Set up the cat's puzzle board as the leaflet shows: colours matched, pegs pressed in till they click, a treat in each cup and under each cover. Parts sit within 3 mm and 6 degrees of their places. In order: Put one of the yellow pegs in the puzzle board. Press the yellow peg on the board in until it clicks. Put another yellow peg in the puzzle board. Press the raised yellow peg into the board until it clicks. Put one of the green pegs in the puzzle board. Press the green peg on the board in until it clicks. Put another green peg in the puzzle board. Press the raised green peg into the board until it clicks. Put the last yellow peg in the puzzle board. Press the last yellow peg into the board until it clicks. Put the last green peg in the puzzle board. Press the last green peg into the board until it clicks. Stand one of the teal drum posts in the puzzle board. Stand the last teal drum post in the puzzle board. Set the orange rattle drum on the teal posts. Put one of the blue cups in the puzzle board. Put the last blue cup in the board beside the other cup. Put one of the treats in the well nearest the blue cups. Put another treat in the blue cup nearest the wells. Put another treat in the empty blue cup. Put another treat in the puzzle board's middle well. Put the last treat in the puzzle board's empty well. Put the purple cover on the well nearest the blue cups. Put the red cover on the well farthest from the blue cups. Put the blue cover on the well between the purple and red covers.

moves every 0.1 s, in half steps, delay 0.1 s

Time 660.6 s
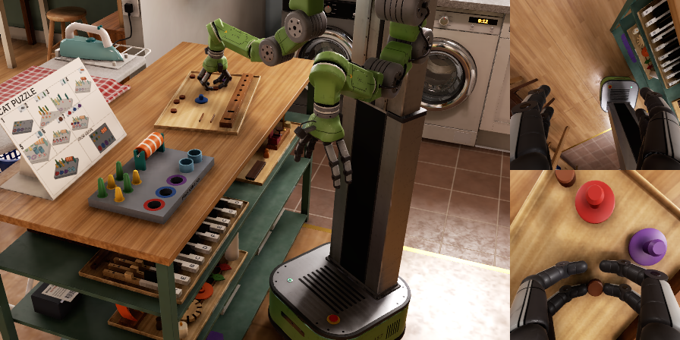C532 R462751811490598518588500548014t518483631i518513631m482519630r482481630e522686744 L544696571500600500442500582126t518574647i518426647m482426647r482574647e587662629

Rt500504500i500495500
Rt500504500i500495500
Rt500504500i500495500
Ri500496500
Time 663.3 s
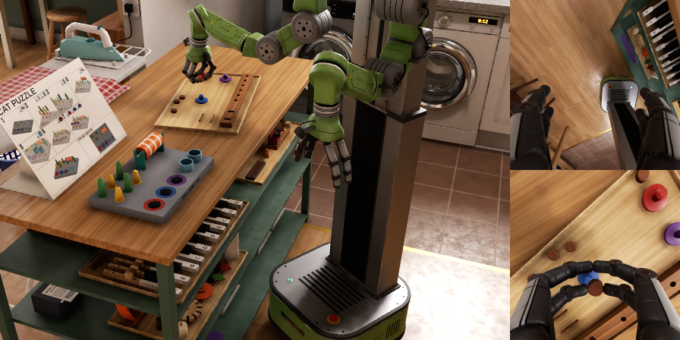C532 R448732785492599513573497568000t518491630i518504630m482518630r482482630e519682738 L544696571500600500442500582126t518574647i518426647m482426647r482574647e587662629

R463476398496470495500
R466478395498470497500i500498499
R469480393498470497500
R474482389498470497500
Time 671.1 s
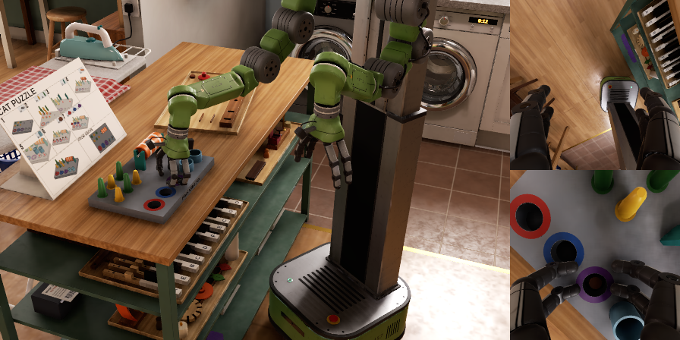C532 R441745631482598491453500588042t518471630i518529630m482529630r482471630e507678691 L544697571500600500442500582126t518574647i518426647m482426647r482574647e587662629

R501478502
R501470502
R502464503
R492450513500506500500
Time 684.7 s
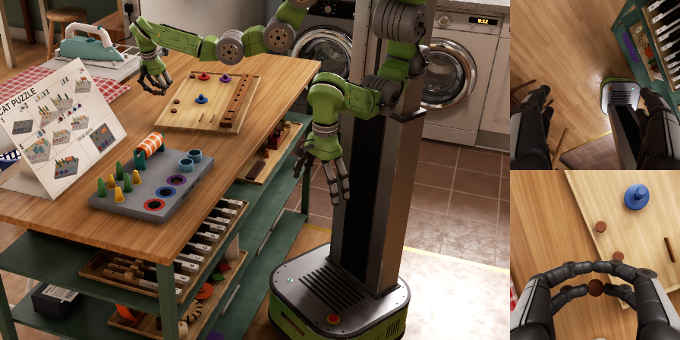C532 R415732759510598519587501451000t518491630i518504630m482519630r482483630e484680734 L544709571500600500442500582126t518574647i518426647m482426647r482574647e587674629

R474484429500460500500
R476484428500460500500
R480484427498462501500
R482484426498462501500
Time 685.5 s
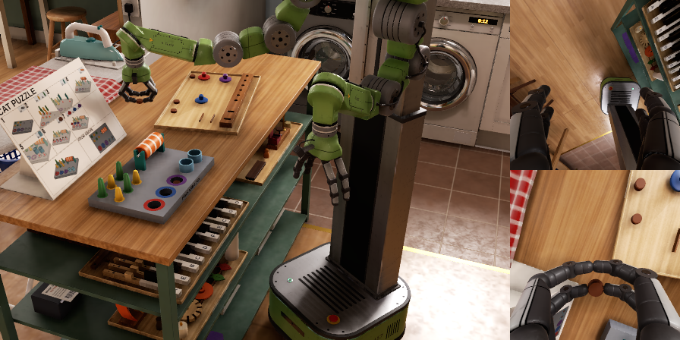C532 R404726728498598522600501507000t518491630i518504630m482519630r482483630e481677720 L544709571500600500442500582126t518574647i518426647m482426647r482574647e587674629

R500486420498460501500
R502486420500460500500
R508488421500462500500
R512490420500462500500
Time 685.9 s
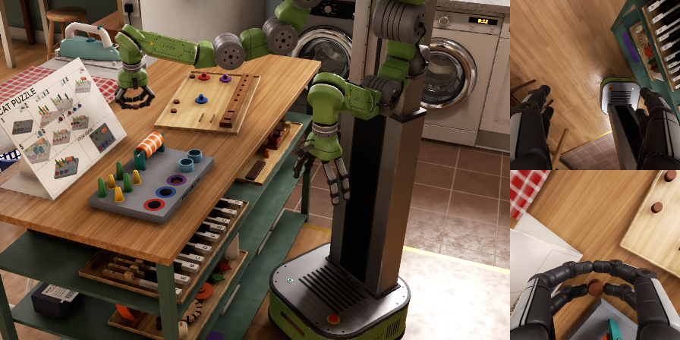C532 R402723711492598520593501536000t518491630i518504630m482519630r482483630e483676713 L544709571500600500442500582126t518574647i518426647m482426647r482574647e587674629

R517490420500460500500
R520490420499460498500
R524490422497460500500
R529492423498460501500
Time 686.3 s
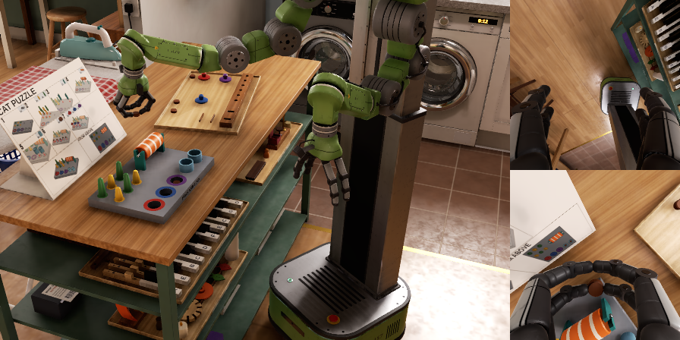C532 R405722694487598517579500561000t518491630i518504630m482519630r482483630e485676707 L544709571500600500442500582126t518574647i518426647m482426647r482574647e587674629

R533494425500460500500
R537494427500460500500
R542496430499462498500
R548498434499462498500
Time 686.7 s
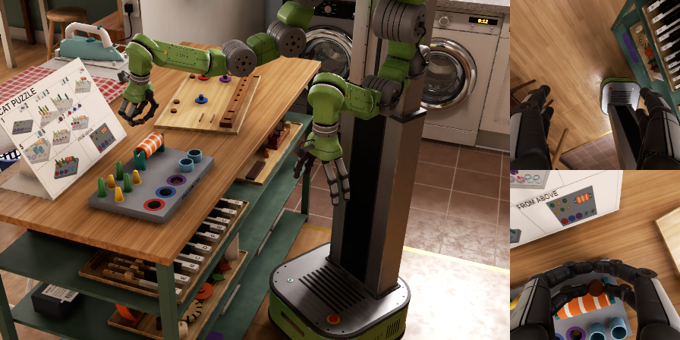C532 R411720677482598512558500582000t518491630i518504630m482519630r482483630e491677701 L544709571500600500442500582126t518574647i518426647m482426647r482574647e587674629

R552498436500460500500
R557502436500460500500
R561506441499460498500
R564508446499460498500
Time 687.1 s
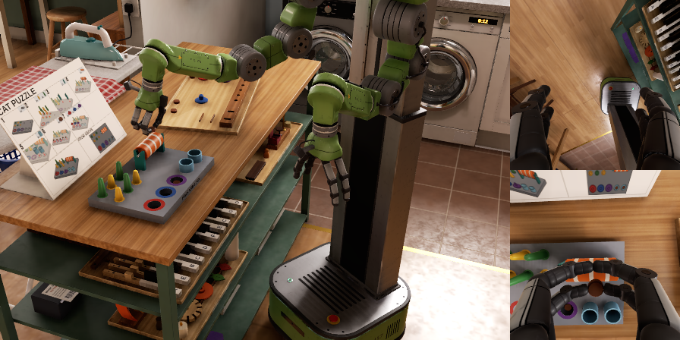C532 R421721663479598507532500595000t518491630i518504630m482519630r482483630e498679698 L544709571500600500442500582126t518574647i518426647m482426647r482574647e587674629

R569514452500460500500
R573522457500462500500
R569532465499466498500
R562538476500470497500
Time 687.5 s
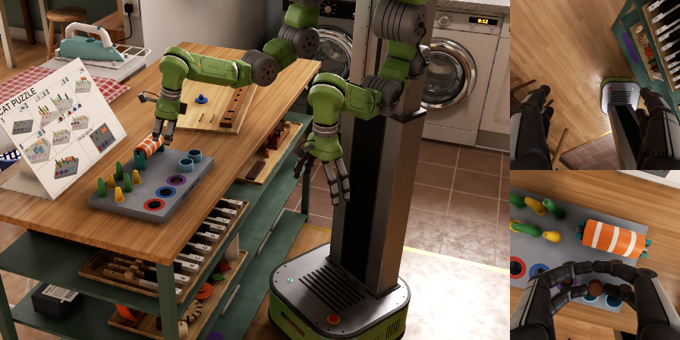C532 R436724652478598501504500600000t518491630i518504630m482519630r482483630e507684698 L544709571500600500442500582126t518574647i518426647m482426647r482574647e587674629

R546544485500478497500
R528542491500486500500t500501499
R513534498
R506522501
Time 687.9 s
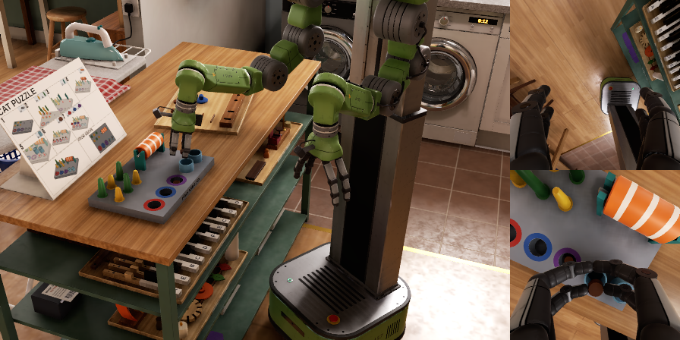C532 R445733648479598498487499599000t518491630i518504630m482519630r482483630e514689700 L544709571500600500442500582126t518574647i518426647m482426647r482574647e587674629

R504512502499498498500
R501502502i500498499
hold
hold
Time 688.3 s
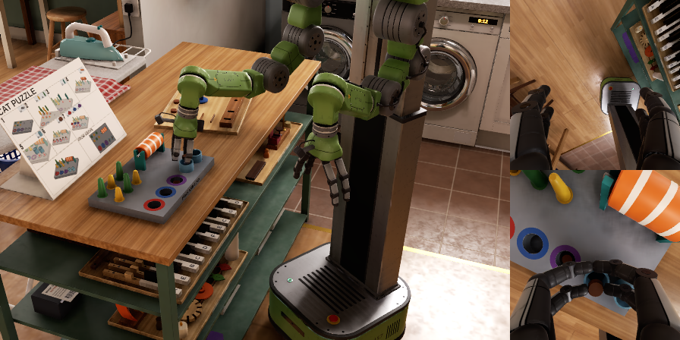C532 R446736647480598497485500599000t518491630i518504630m482519630r482483630e515690700 L544709571500600500442500582126t518574647i518426647m482426647r482574647e587674629

hold
hold
hold
R501500504
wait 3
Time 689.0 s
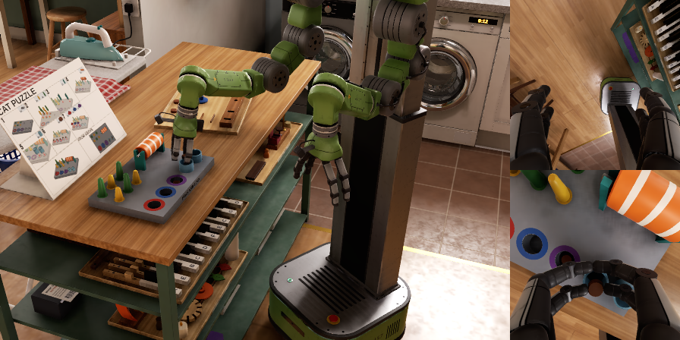C532 R446736648480598497485500599000t518491630i518504630m482519630r482483630e515690701 L544709571500600500442500582126t518574647i518426647m482426647r482574647e587674629

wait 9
R501504502
R502510503
R502512503
R500510503
R500506503
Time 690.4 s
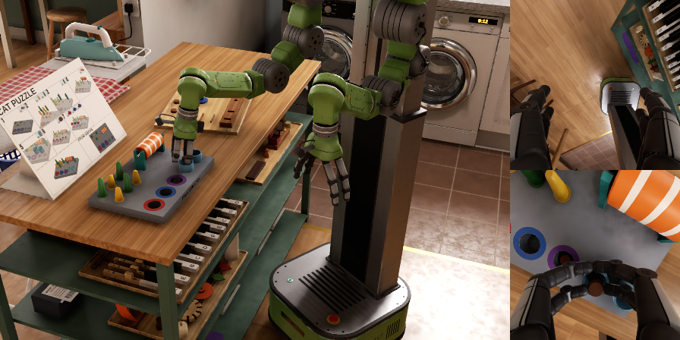C532 R446738648480598497485500599000t518491630i518504630m482519630r482483630e515691701 L544709571500600500442500582126t518574647i518426647m482426647r482574647e587674629

hold
hold
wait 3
Rt500495500i500506500m500501499r500498500
Rt500486501i500518501m500506500r500492501
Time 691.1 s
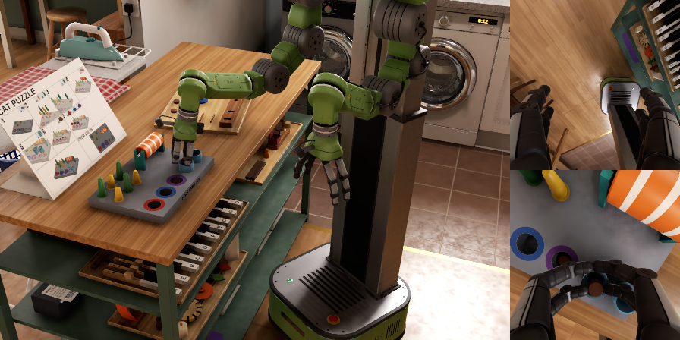C532 R446739648480598497485500599000t518491630i518504630m482519630r482483630e515691701 L544709571500600500442500582126t518574647i518426647m482426647r482574647e587674629

Rt500481501i500524501m500509500r500489501
Rm500509501
hold
hold
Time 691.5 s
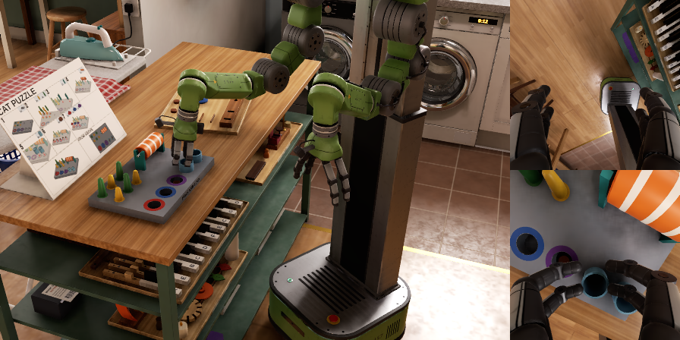C532 R446739648480598497485500599037t518473631i518526631m482527631r482473631e515691701 L544709571500600500442500582126t518574647i518426647m482426647r482574647e587674629

Rm500501500
hold
R501496502
R501492502
R501484502
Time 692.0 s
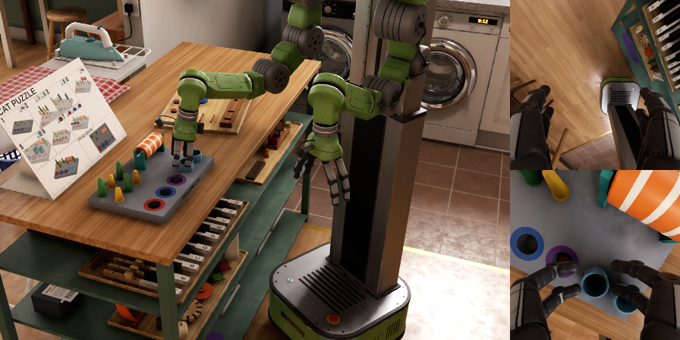C532 R446738648480598497485500599041t518471631i518529631m482529631r482472631e515691701 L544709571500600500442500582126t518574647i518426647m482426647r482574647e587674629

R501474502
R501466502
R499460506
R493454523500502500500
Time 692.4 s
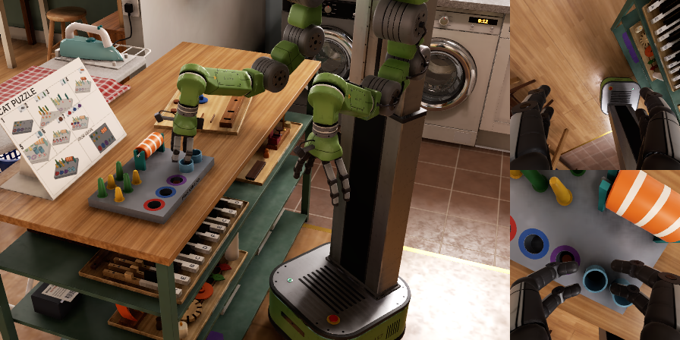C532 R446733648480598497485500599041t518471631i518529631m482529631r482472631e515689701 L544709571500600500442500582126t518574647i518426647m482426647r482574647e587674629

R484450545500504500500
R472458572500506500500
R462472592500508500500
R459486601502508499500
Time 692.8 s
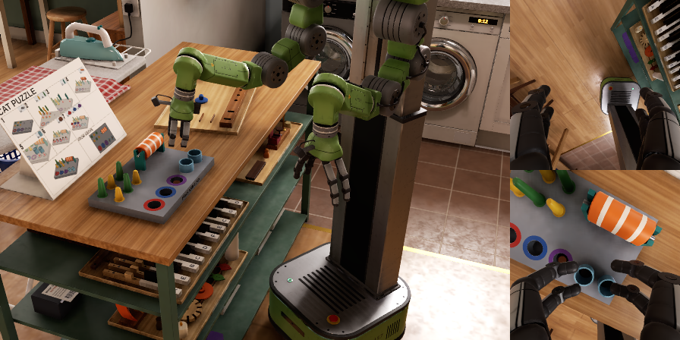C532 R442724656479598497487500599041t518471631i518529631m482529631r482472631e514686703 L544709571500600500442500582126t518574647i518426647m482426647r482574647e587674629

R459496604502508499500
R460502603502510499500
R460506603503510500500
R461506605501510502500
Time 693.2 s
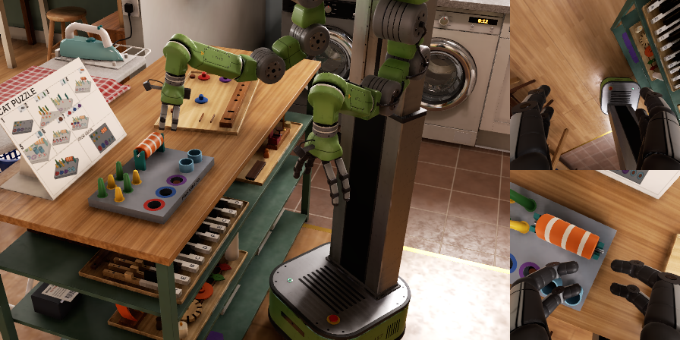C532 R434723678480598498494500600041t518471631i518529631m482529631r482472631e512686711 L544709571500600500442500582126t518574647i518426647m482426647r482574647e587674629

R466510604501508502500
R469512604500508500500
R470514606500508500500
R473514606501510502500
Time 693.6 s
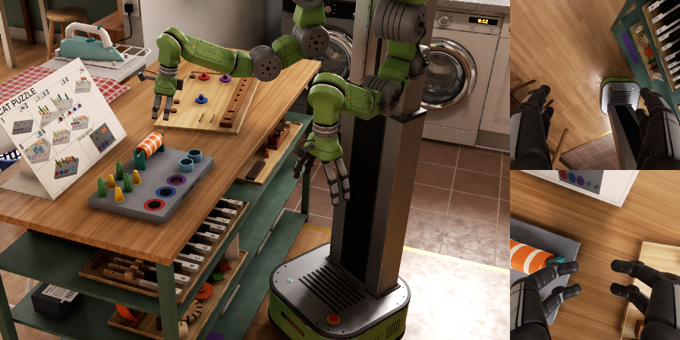C532 R426725700480598499500501600041t518471631i518529631m482529631r482472631e510687717 L544709571500600500442500582126t518574647i518426647m482426647r482574647e587674629

R475516607503510500500
R481516605503508500500
R485516606501508502500
R491520607501508502500
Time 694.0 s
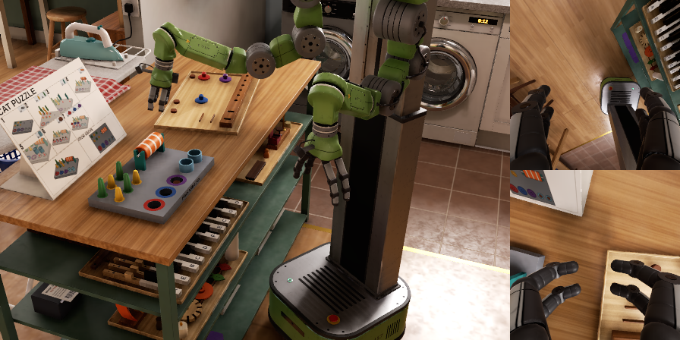C532 R420729725480598501507500600041t518471631i518529631m482529631r482472631e507687725 L544709571500600500442500582126t518574647i518426647m482426647r482574647e587674629

R492520609501508502500
R499520608501508502500
R504522608501508502500
R510524606501508502500
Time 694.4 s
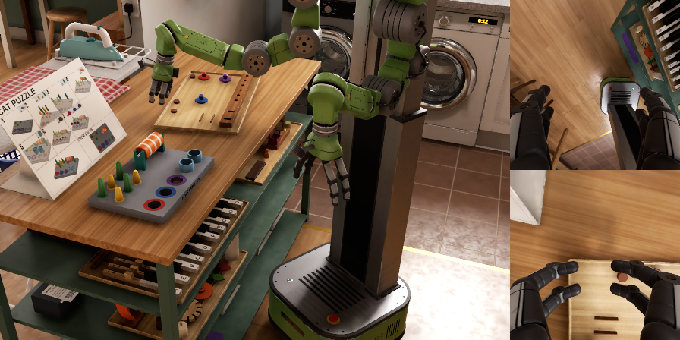C532 R419733745480598502512500599041t518471631i518529631m482529631r482472631e506688731 L544709571500600500442500582126t518574647i518426647m482426647r482574647e587674629

R515524602501508502500
R519524591501508502500
R519524578503506500500
R519522561503504500500
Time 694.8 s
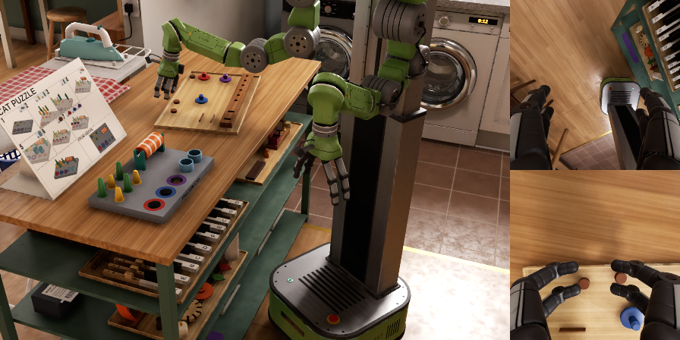C532 R421739767479598503518501598041t518471631i518529631m482529631r482472631e505688738 L544709571500600500442500582126t518574647i518426647m482426647r482574647e587674629

R515520544
R511516527501502502500
R505512514500502500500
R504506505
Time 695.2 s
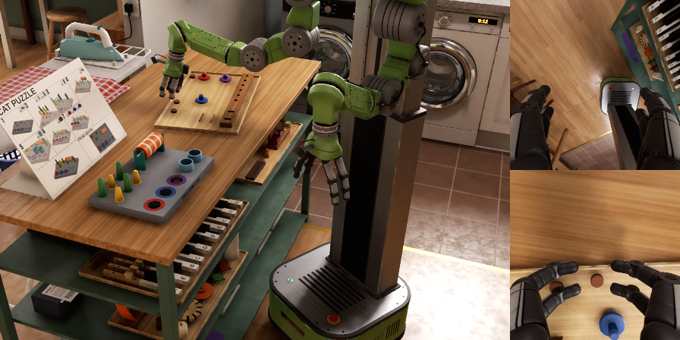C532 R424743777479598504520500598041t518471631i518529631m482529631r482472631e506689741 L544709571500600500442500582126t518574647i518426647m482426647r482574647e587674629

R503500500
hold
hold
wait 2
R503498498
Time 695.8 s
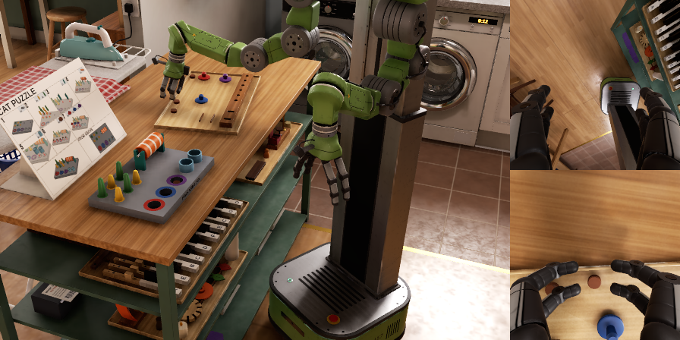C532 R424745778480598504520500598041t518471631i518529631m482529631r482472631e506689741 L544709571500600500442500582126t518574647i518426647m482426647r482574647e587674629

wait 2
Rt500501500i500499500m500499500r500501500
R503504498t500506500i500495500m500495500r500505500
R505514496
R506522498i500495500m500495500r500505500
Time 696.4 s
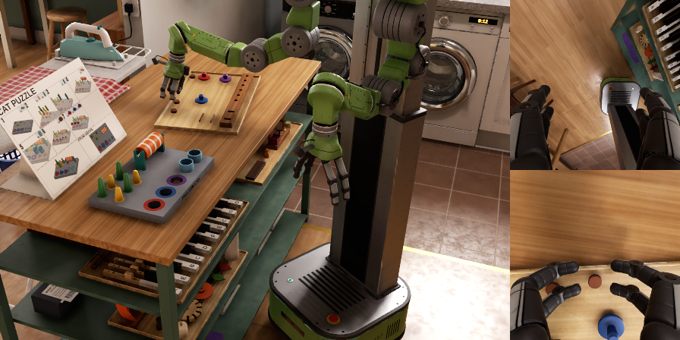C532 R424745777480598504520500598039t518473631i518528631m482528631r482473631e506690741 L544709571500600500442500582126t518574647i518426647m482426647r482574647e587674629

R503524500i500495500m500495500r500505500
R503520500t500501500i500495500m500495500r500505500
R502512499501500502500t500502500i500495500m500495500r500505500
R503506500t500503500i500495500m500495500r500505500
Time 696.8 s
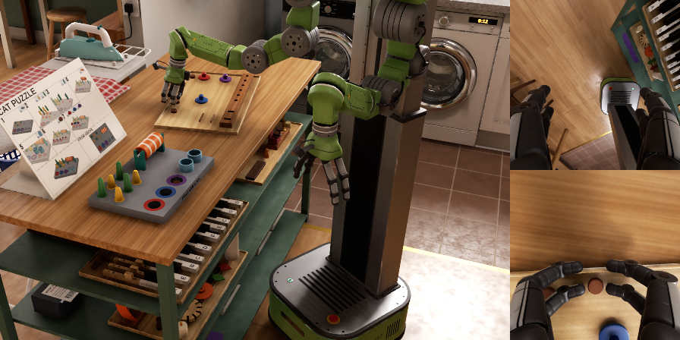C532 R424750777480598504520500598028t518477631i518521631m482522631r482479631e507691741 L544709571500600500442500582126t518574647i518426647m482426647r482574647e587674629

Rt500503500i500495500m500495500r500505500
R503498500t500504500i500495500m500499500r500501500
Rt500504500i500494500
Rt500504499i500494499m500500499r500500499
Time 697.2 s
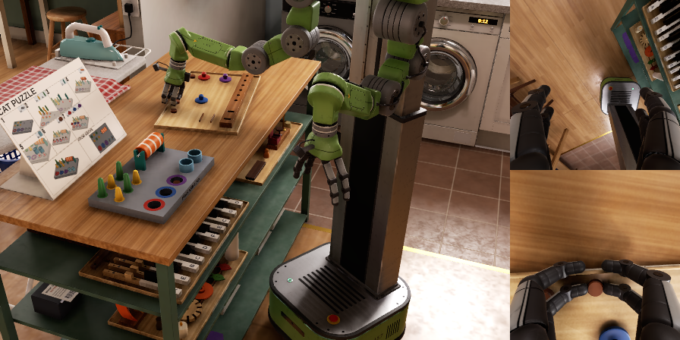C532 R424751777479598504520500598019t518481631i518516631m482518631r482482631e507691741 L544709571500600500442500582126t518574647i518426647m482426647r482574647e587674629

Rt500504499i500494499
Rt500504500i500495500
Ri500495500
Rt500503500i500495500
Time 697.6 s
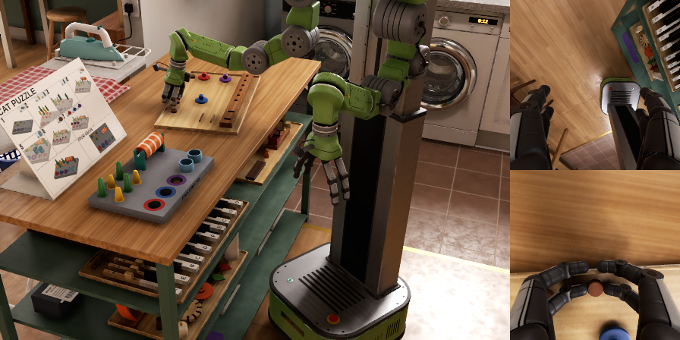C532 R424751777479598504520500598007t518486630i518509630m482519631r482481631e507692741 L544709571500600500442500582126t518574647i518426647m482426647r482574647e587674629

Rt500503500
Rt500503500
Rt500503500
R503494500t500503500
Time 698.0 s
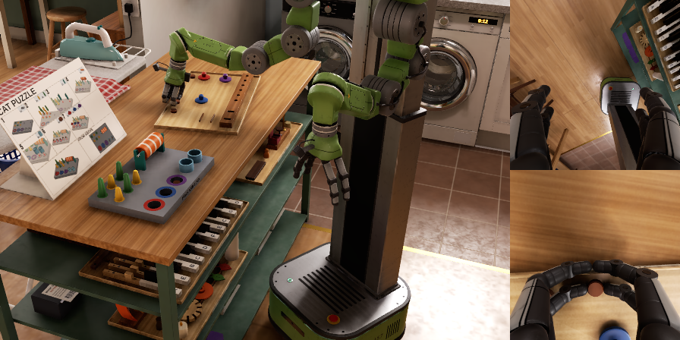C532 R424751777479598504520500598000t518489631i518505630m482519631r482481631e507692741 L544709571500600500442500582126t518574647i518426647m482426647r482574647e587674629

R503490500t500504500
R502482499
R502478499t501504500
R502474499t501500499i500498499m500498499r500502499
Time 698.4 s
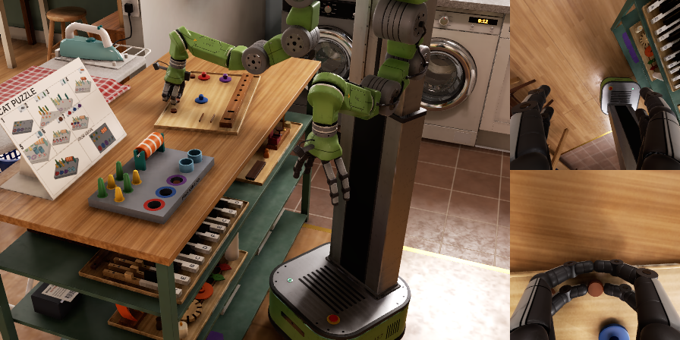C532 R424749777479598505520500598000t518492631i518506631m482519631r482481631e507691741 L544709571500600500442500582126t518574647i518426647m482426647r482574647e587674629

R503474500t500500498i500496498m500496499r500504499
R503482500t500500498
Rt500502499i500495498m500496499r500504499
Rt500502499i500496498
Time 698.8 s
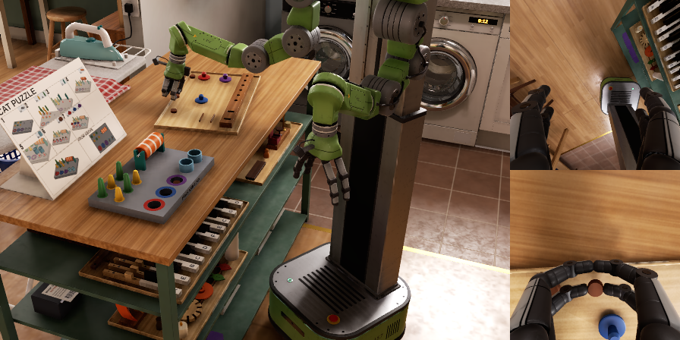C532 R425745777479598505520500598000t518492631i518505631m482518631r482482631e507690741 L544709571500600500442500582126t518574647i518426647m482426647r482574647e587674629

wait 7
Ri500497498
hold
R504490495
R508474487t500501499
R514462469
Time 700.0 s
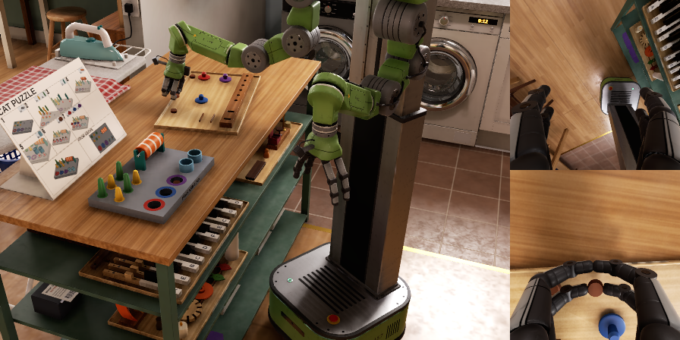C532 R424744777479598504520500598000t518492631i518504631m482518631r482482631e507690741 L544709571500600500442500582126t518574647i518426647m482426647r482574647e587674629

R522460446500498500500i500498499
R529462423
R533466407500496500500
R533472397
